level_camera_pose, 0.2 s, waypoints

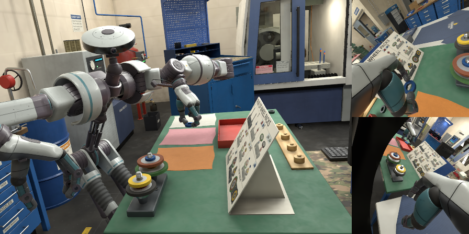R -328 321 581, -1 100 -1, 80 1 60, 58, tips 21 18 154, 30 97 155, 6 97 155. L 20 364 1113, 2 100 -3, -57 4 82, 19, tips 24 -31 133, 26 -85 135, 9 -56 78. Base. Camera 546, -3 28 96, 99 11 0
R418580395499600499580501560058t500500500i500500500m500500500 L505591528502600497443504582019t500500500i500500500m500500500 B500500500

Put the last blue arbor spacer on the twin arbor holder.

R418580395500600499580501560059 L499591520502600497444504583004t500498499i501505499
